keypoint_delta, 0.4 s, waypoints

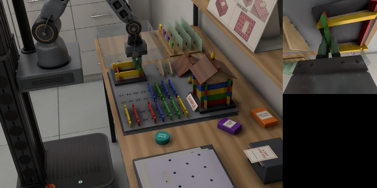R -77 822 1567, 1 100 0, -98 1 -20, 12. Base. Camera 890, -4 53 84, 100 7 0

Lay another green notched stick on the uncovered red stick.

R500496500510500502490500498 B500500500
